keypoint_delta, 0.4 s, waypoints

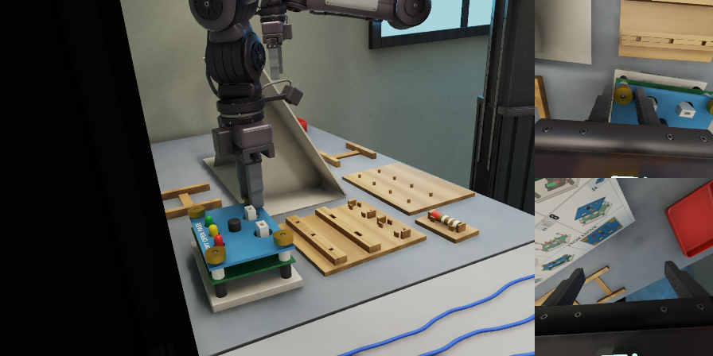R 15 110 1053, 0 100 0, 10 0 99, 110. L -47 244 570, 0 100 0, 39 0 -92, 31. Base. Camera 322, -3 36 93, 100 9 0

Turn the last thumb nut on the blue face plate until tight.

R499500500501500500501501500 L500500500530499536470500465 B500500500
